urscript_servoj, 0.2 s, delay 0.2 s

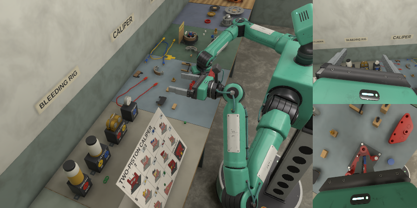R joints 87 26 -95 106 -111 95 123, 575 -92 87, 25 -23 -94, -67 -74 0, 9. L joints 8 74 46 142 57 -76 -150, 445 438 498, 99 9 -7, 7 -97 -22, 110. Torso joints 633. Base. Camera 123 1072 1099, 40 -58 -71, -86 -51 -6
servoj([1.5195, 0.4492, -1.6633, 1.8465, -1.9382, 1.6612, 2.1430]) # right
rq_move(235) # right
servoj([0.1339, 1.2947, 0.7955, 2.4745, 0.9984, -1.3295, -2.6103]) # left
rq_move(0) # left
set_torso([0.633])
set_base([0.000, 0.000, 0.0000])

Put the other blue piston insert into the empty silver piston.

servoj([1.5714, 0.4920, -1.6183, 1.9151, -1.8863, 1.6856, 2.0619]) # right
rq_move(198) # right
servoj([0.1349, 1.2951, 0.7968, 2.4758, 0.9994, -1.3311, -2.6097]) # left
set_base([0.000, 0.000, -0.0004])
